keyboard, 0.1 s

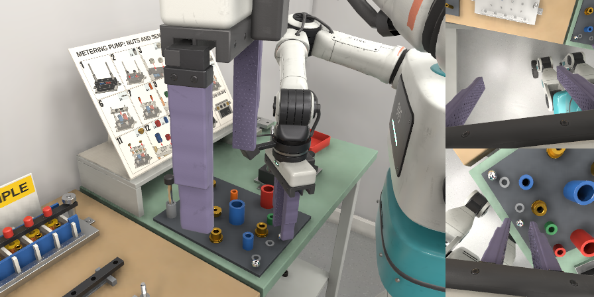R 123 505 616, 0 100 0, -25 0 97, 33. L 2 183 303, 0 100 0, 31 0 95, 128. Base. Camera 549, 0 47 88, 100 0 0

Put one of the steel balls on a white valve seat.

R> f4
